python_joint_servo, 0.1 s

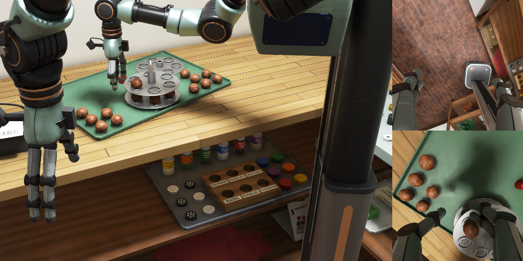R joints 21 21 77 20 -99 85, 522 -390 962, 0 0 -100, 0 -100 0, 43, tips 0 -31 145, 12 30 147, -12 30 147. L joints -33 138 119 116 -38 122, 419 366 1153, 0 0 -100, 0 -100 0, 126, tips 0 75 145, 12 -74 147, -12 -74 147. Torso joints 894. Base. Camera 143 951 1620, 8 -85 -52, -100 -9 -1
right.servo_j([0.371, 0.371, 1.344, 0.352, -1.731, 1.489])
right.gripper.move(0.043)
right.move_thumb(0.000, -0.031, 0.145)
right.move_index(0.012, 0.030, 0.147)
right.move_middle(-0.012, 0.030, 0.147)
left.servo_j([-0.580, 2.411, 2.081, 2.030, -0.671, 2.122])
left.gripper.move(0.126)
left.move_thumb(0.000, 0.075, 0.145)
left.move_index(0.012, -0.074, 0.147)
left.move_middle(-0.012, -0.074, 0.147)
torso.move(0.894)
base.move(0.000, 0.000, 0.000)

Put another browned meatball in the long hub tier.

right.servo_j([0.419, 0.245, 1.250, 0.223, -1.674, 1.493])
right.gripper.move(0.044)
right.move_index(0.012, 0.029, 0.147)
left.servo_j([-0.574, 2.403, 2.087, 2.019, -0.676, 2.129])
